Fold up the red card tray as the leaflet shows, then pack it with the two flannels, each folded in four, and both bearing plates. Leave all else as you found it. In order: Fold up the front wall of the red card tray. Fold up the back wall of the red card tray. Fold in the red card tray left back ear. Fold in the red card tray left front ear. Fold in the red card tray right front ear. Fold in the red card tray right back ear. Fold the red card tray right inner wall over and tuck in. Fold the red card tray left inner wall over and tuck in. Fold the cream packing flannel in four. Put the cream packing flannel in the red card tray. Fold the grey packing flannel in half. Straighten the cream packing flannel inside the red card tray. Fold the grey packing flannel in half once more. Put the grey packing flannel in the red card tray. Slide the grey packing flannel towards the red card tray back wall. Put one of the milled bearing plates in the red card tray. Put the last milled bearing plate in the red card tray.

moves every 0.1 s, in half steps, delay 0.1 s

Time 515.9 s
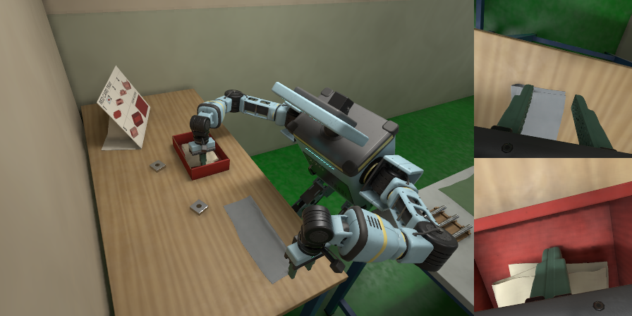C539 R476715502506599488410500456000e509667575 L558685356500600500410500456049e634646354

R500502500
R500502500
hold
R500502500
hold
R498502499
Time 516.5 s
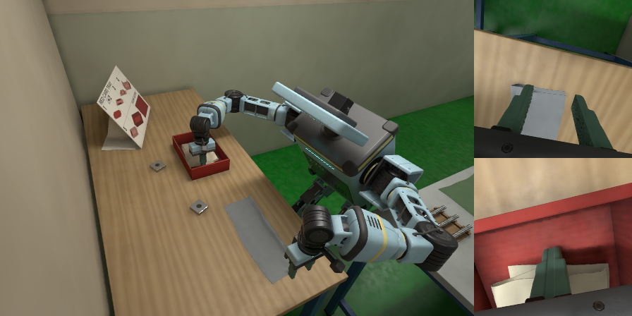C539 R476715502506599488410500456000e509668575 L558685356500600500410500456049e634646354

R495502497
R492504497
R491502496
R491502496
R491502496497502501500
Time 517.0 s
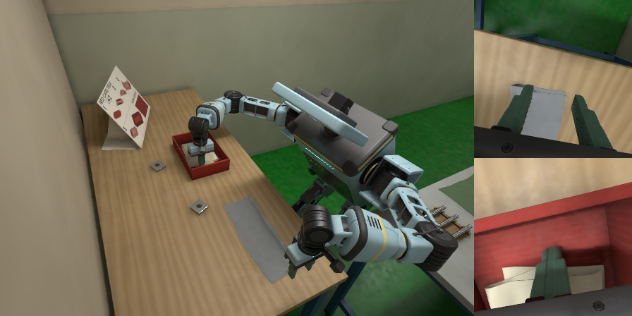C539 R474716501506599488410500456000e508668574 L558685356500600500410500456049e634646354

R491502496
R491502499500500500500
R494502498
hold
hold
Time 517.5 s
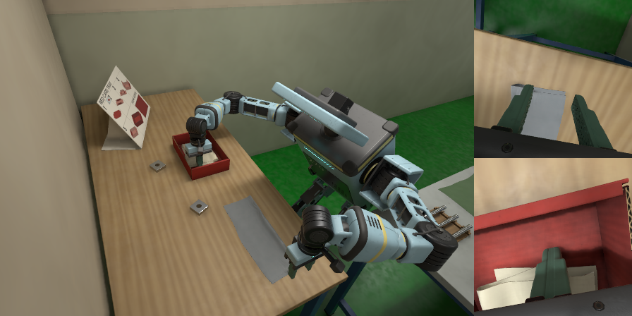C539 R472717501506599487410500456000e508668573 L558685356500600500410500456049e634646354

hold
R500496500502500501510
R500492500502502501509
R503488499504504501500
R504486501504504501507
R504486501504504501500
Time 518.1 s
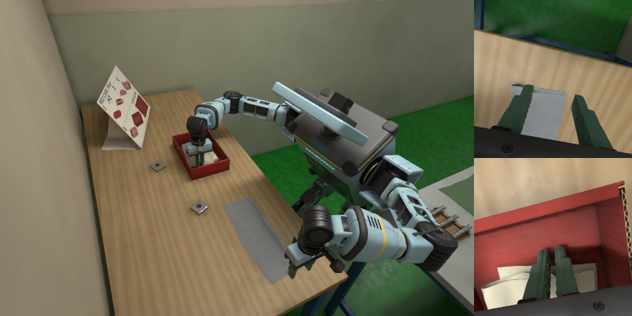C539 R473715500505599489409500458008e507668572 L558685356500600500410500456049e634646354

R507488504503506502521
R513492506503508502500
R518494512503508502510
R523496515503508502500
R525498516504508501503
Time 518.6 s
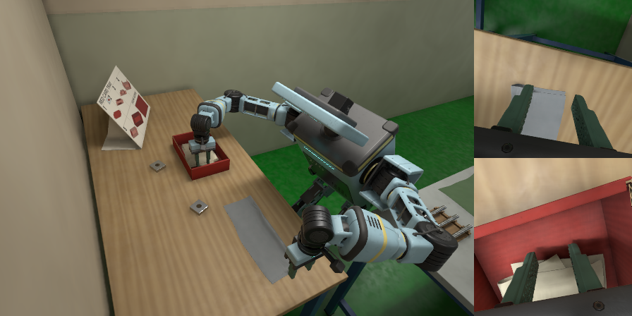C539 R477712503502600493407500464039e509666575 L558685356500600500410500456049e634646354

R523502515503508499500
R521506512502508501500
R513510509502506501500
R508512505502504501500
R503512502
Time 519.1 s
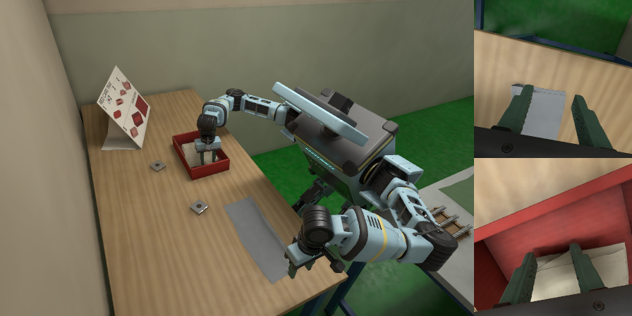C539 R482714506501600495404499470042e511667578 L558685356500600500410500456049e634646354

R500510500
R500506500
hold
hold
R499500502
R496502502
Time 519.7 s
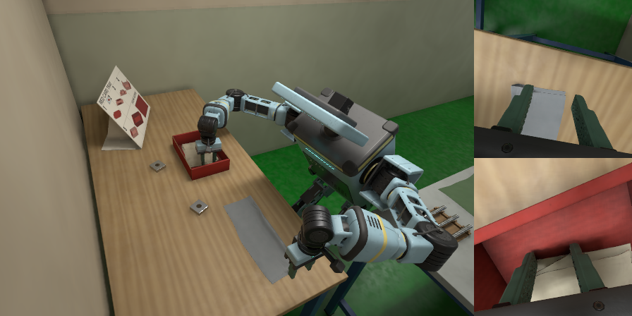C539 R482715506501600495404499471042e511667579 L558685356500600500410500456049e634646354

R494506501
R497508501
R500508500
R500506500
hold
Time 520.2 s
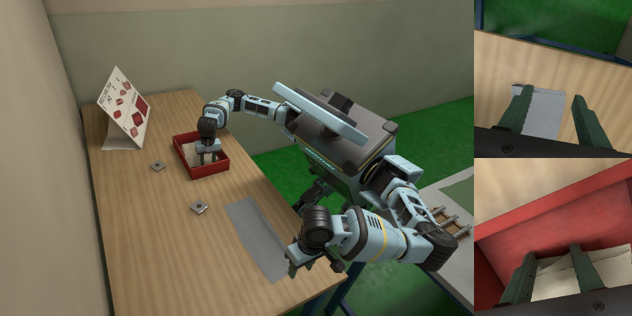C539 R481716506501600495404499471042e511668579 L558685356500600500410500456049e634646354

hold
hold
hold
hold
R500504500
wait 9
R498504499500500500507
R496504499
R494504498500500500513
R494504498
R494502498500500500507
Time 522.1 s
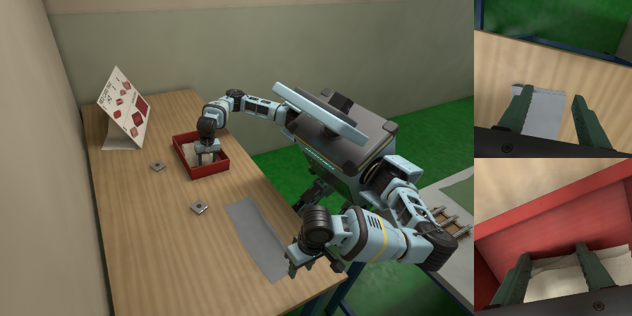C539 R480716506500600495404499471055e510668578 L558685356500600500410500456049e634646354

R492504497
R492504497500500500506
R492502497
R492502497
hold
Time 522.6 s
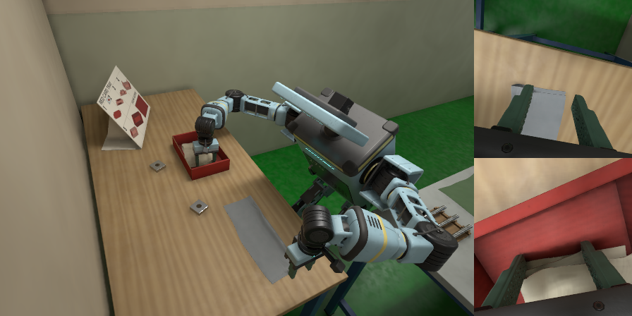C539 R478716505500600495404499471068e510668577 L558685356500600500410500456049e634646354

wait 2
R500504500
R500504500500500500506
R496504499
R494504498501500498510
R494504498
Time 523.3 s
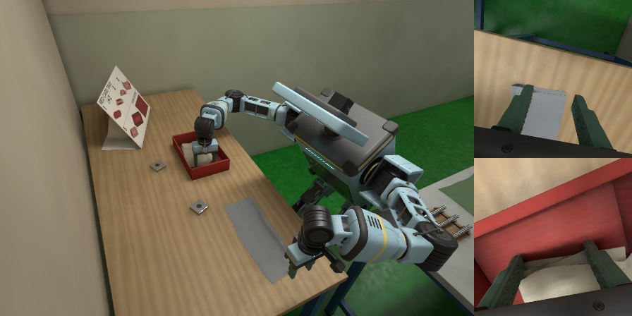C539 R477716505501600495404499471079e510668577 L558685356500600500410500456049e634646354

R494504498500500500506
R492504497
R492502497500500500506
R492502497
R492502497
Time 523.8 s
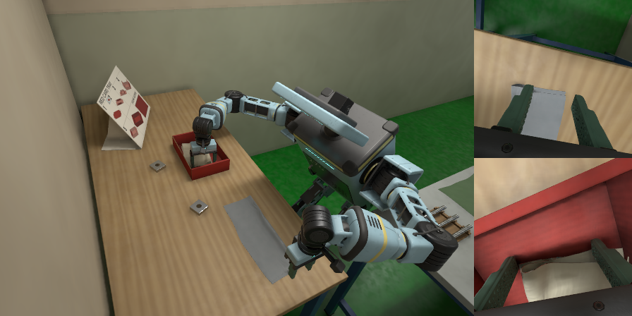C539 R476716504501600495404499471091e509668575 L558685356500600500410500456049e634646354

hold
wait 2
R500498500
R500492500499500497497
R500488500
R501484498
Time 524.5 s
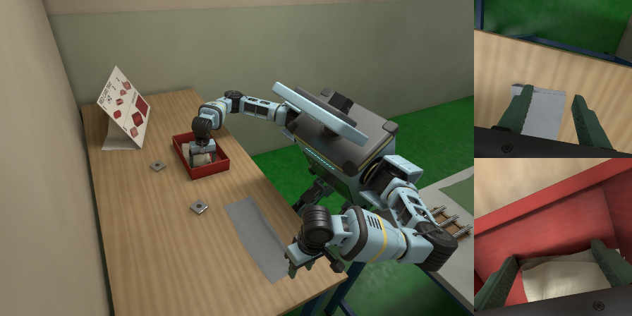C539 R475716504501600495404500471088e509668575 L558685356500600500410500456049e634646354

R503482499500498500500
R500482500500498500494
R499482502
R499480502501500498486
R498478503
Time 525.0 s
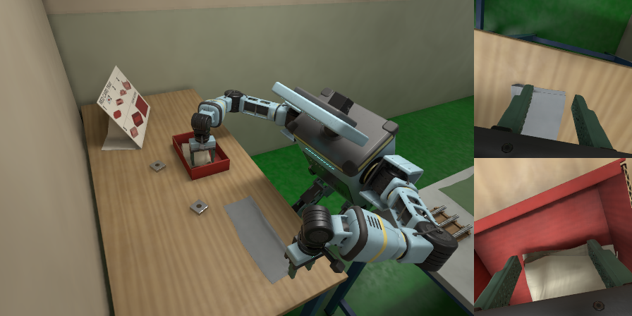C539 R475711504502600495405500470082e508667574 L558685356500600500410500456049e634646354

R496476502502498501480
R497480505
R496484507503498499460
R491490513504498501500
R488496518505496503465
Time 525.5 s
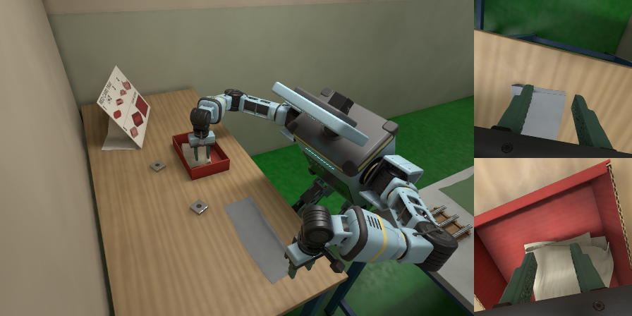C539 R474705506502600496405501469035e508665574 L558685356500600500410500456049e634646354

R490500519505498503500
R495502516
R501508513502500501500
R505516511
R506520509
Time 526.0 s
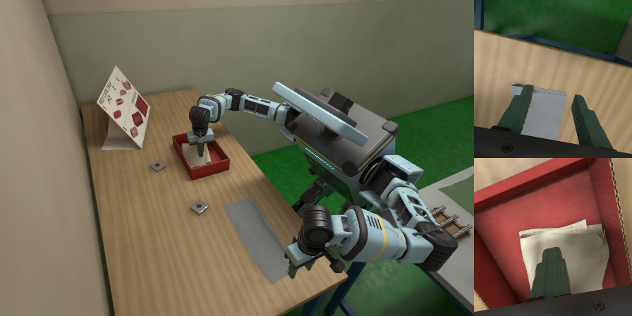C539 R473705510500600500406500467000e509665575 L558685356500600500410500456049e634646354

R509522508
R509520508
R508518505
R508516505
R508514505e504496508
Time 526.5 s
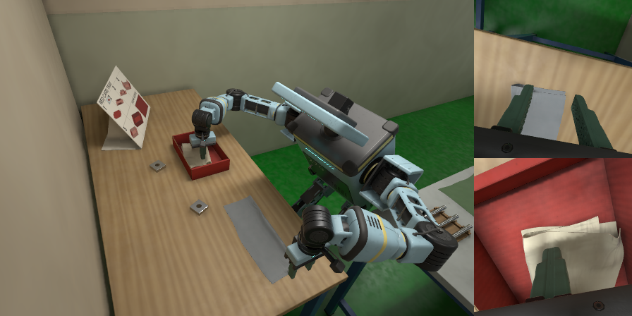C539 R475711512500600500406500467000e511667579 L558685356500600500410500456049e634646354

R509512504
R509512504
R508512503
R506508502
R504504501
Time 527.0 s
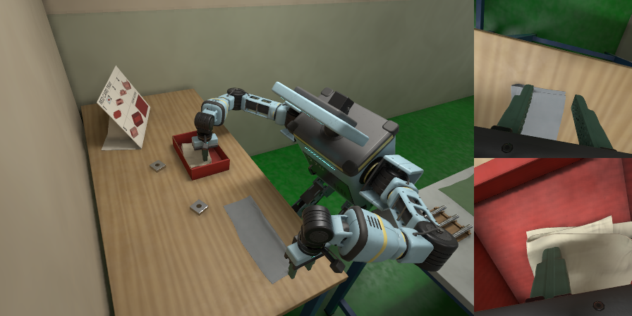C539 R477715513500600500406500467000e512667581 L558685356500600500410500456049e634646354

hold
R502502501
hold
R500500500
hold
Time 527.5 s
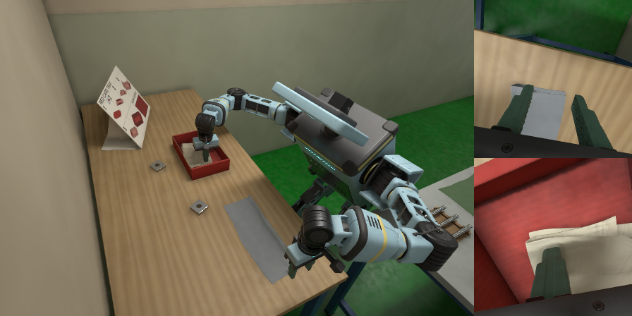C539 R478715513500600500406500467000e512667581 L558685356500600500410500456049e634646354

hold
R500504500
R500508500
R500508500
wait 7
R500502500
hold
R503504502
R505502503
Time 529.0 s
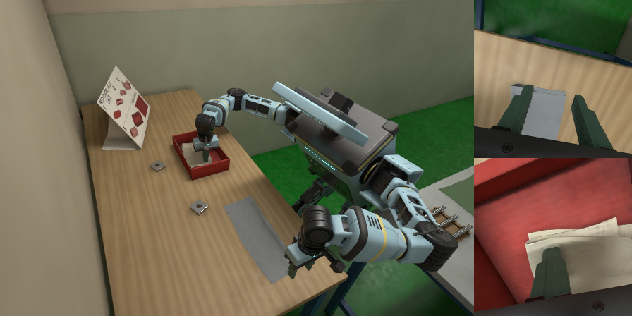C539 R478716513500600500406500467000e512667581 L558685356500600500410500456049e634646354

R509502504
R514504504
R516502505
R516502505
R516504505
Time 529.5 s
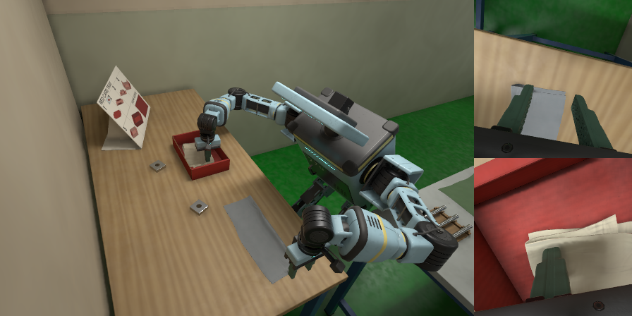C539 R481716514500600500406500467000e513667583 L558685356500600500410500456049e634646354

R514502504
R513502506
R509502504
R506502502
hold
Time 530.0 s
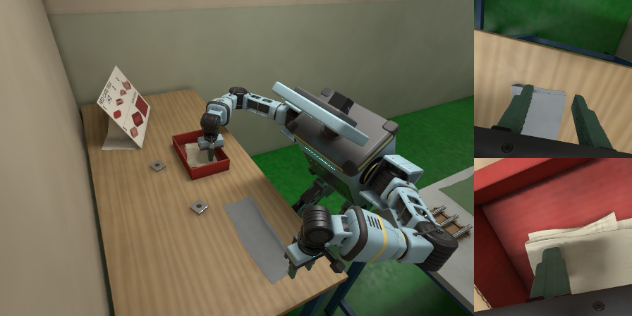C539 R484716515500600500405500467000e515668585 L558685356500600500410500456049e634646354

hold
hold
R500486500501498498510
R500470500501498498509
R498458499
R500454500500500500505
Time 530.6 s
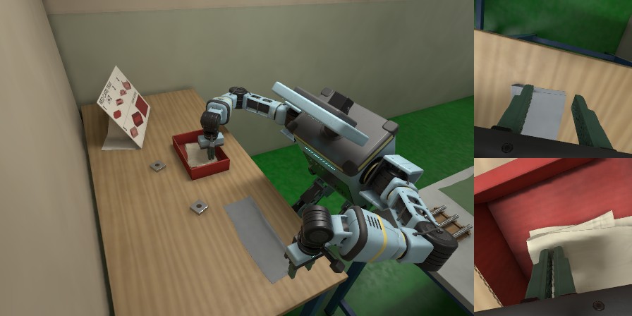C539 R484712515501600500406501467008e514666584 L558685356500600500410500456049e634646354

R501446496500502500500
R502442489500506500506
R508438477500512500500
R516440465500518500506
R520454455500522500500
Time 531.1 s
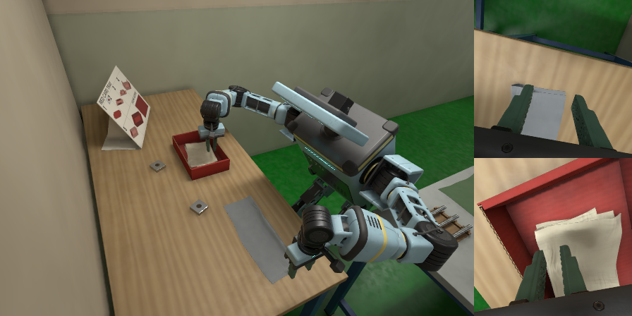C539 R485698513501600500404501471019e512663581 L558685356500600500410500456049e634646354

R522472452500524500505e482480462
R525486447500526500500
R528492442500526500504
R531496434500530500500
R533494428500532500504
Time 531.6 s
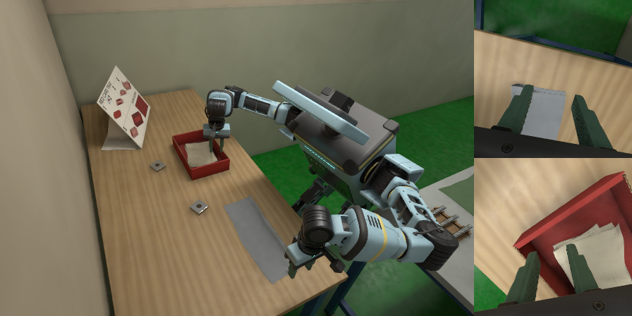C539 R492690497500600500400500497034e506659566 L558685356500600500410500456049e634645354

R536494423500534500500e481482435
R540496421500536500503
R541496419500536500500
R540498417498534499503
R540502417498534499500
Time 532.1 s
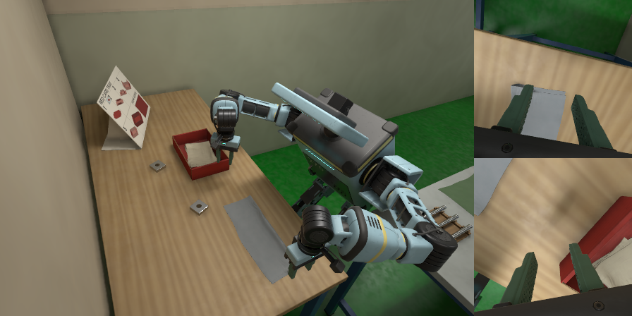C539 R502689475500600500404500529044e501655546 L558685356500600500410500456049e634646354

R542504418500534500500e499486421
R543508416500534500500e504486417
R543510413500534500504e508490415
R543514413500534500500e513496415
R543514413497534501500e518496418
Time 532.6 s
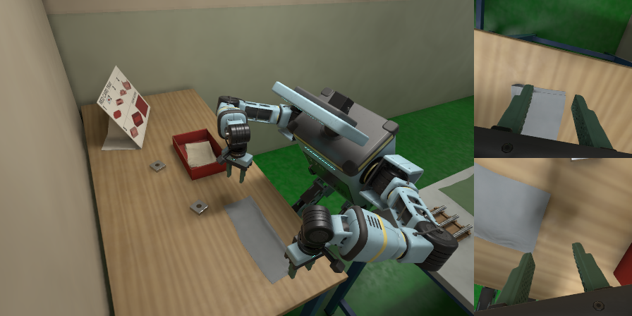C539 R512690454501600500417500556048e502652527 L558685356500600500410500456049e634646354

R542518418497530501500
R541520424500528500500
R538522427500526500500
R536520430497524501503 L500500500
R532520437497520501500
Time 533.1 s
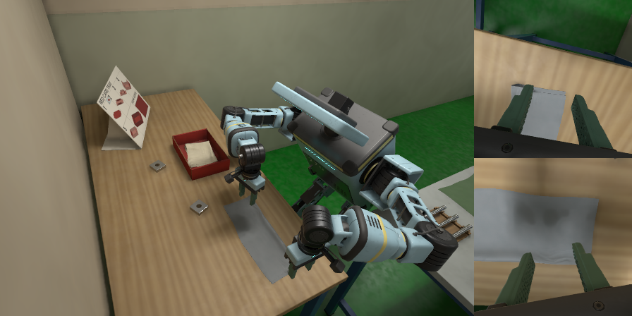C539 R523695431500600500436500577048e508653505 L558685356500600500410500456049e634646354

R527520444500518500500e530500448
R525524452500516500500
R521528457499512502500
R520532463497510501500
R518532466498508499500
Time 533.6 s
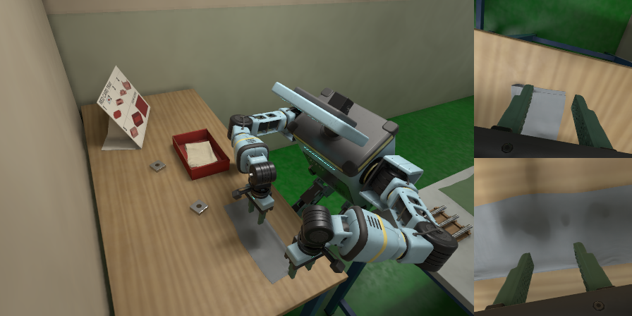C539 R531703415500600500451500587051e517656489 L558685356500600500410500456049e634646354

R514530471500506500500
R513526477500506500500
R509516487
hold
hold
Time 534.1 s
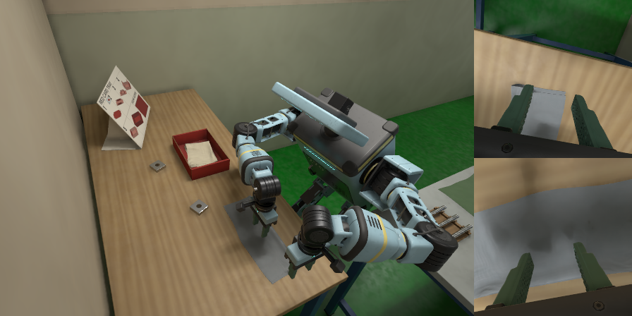C539 R534709409500600500455500590051e520659484 L558685356500600500410500456049e634646354

hold
R497506501
R497514501
R499522502
R500524500
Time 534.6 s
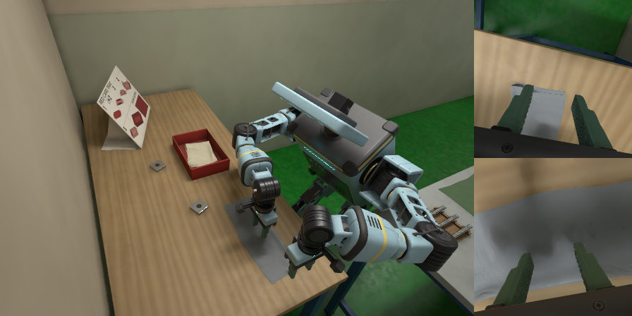C539 R534711409500600500455501589051e520660484 L558685356500600500410500456049e634646354

R500522500
R499518502
R499510502
hold
R500500500502502501500
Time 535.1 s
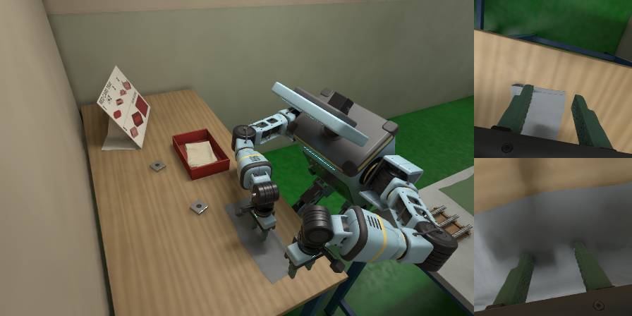C539 R534716410500600500455501589051e520663485 L558685356500600500410500456049e634646354

hold
R500500500500500500500
hold
R500502500
R501506498
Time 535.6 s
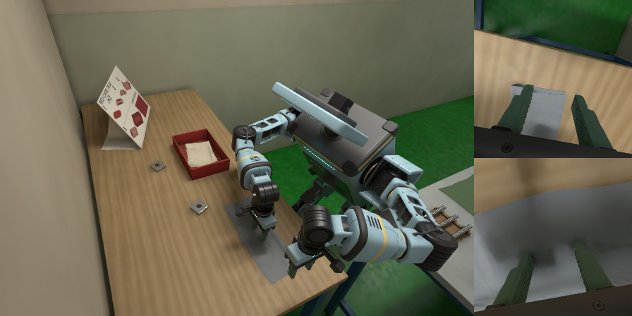C539 R534716410500600500456500590051e520663485 L558685356500600500410500456049e634646354

R500508500
R500506500
R500506500
R500506500
R500508500
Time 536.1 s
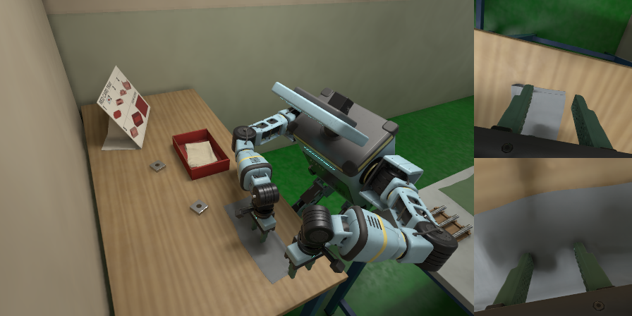C539 R534717409500600500456500590051e520663484 L558685356500600500410500456049e634646354

hold
R500508500
R500508500500500500490
hold
R500506500
hold
R500506500500500500490
